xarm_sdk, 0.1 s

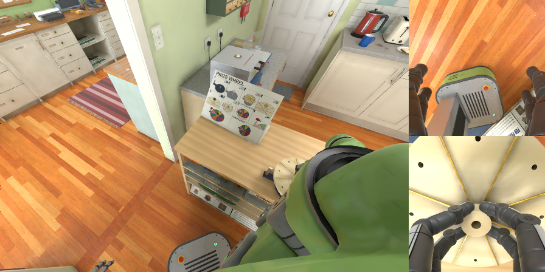R 203 -524 957, 1 -1 -100, 74 68 -1, 5, tips 19 -10 143, 18 11 143, -18 17 145, -18 -20 146. L 165 424 681, 0 0 -100, 95 -30 0, 126, tips 18 74 147, 18 -74 147, -18 -74 147, -18 74 147. Base. Head -20 52. Camera 101 -26 1613, 58 -21 -79, -34 -94 0
right.set_servo_cartesian([203.3, -523.8, 957.3, -179.7, 0.8, 132.6])
right.set_gripper_position(34)
right.move_thumb(19.4, -10.1, 142.6)
right.move_index(18.4, 11.0, 143.3)
right.move_middle(-18.4, 17.4, 145.5)
right.move_ring(-18.4, -19.6, 145.9)
left.set_servo_cartesian([164.9, 424.2, 680.9, 179.8, -0.2, 72.3])
left.set_gripper_position(850)
left.move_thumb(18.4, 74.0, 146.6)
left.move_index(18.4, -74.1, 146.5)
left.move_middle(-18.4, -74.0, 146.6)
left.move_ring(-18.4, 74.1, 146.5)
base.move(0.0, 0.0, 0.0)
head.move(-20.0, 52.1)

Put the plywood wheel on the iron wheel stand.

right.set_servo_cartesian([202.8, -524.1, 945.8, -179.2, 1.0, 132.7])
right.set_gripper_position(0)
right.move_thumb(18.4, -0.9, 138.2)
right.move_index(18.4, -6.8, 134.2)
right.move_middle(-18.4, -7.8, 133.2)
right.move_ring(-18.4, 8.4, 133.0)
left.set_servo_cartesian([164.7, 424.2, 681.1, 179.9, -0.2, 72.2])
base.move(0.0, 0.1, 0.0)
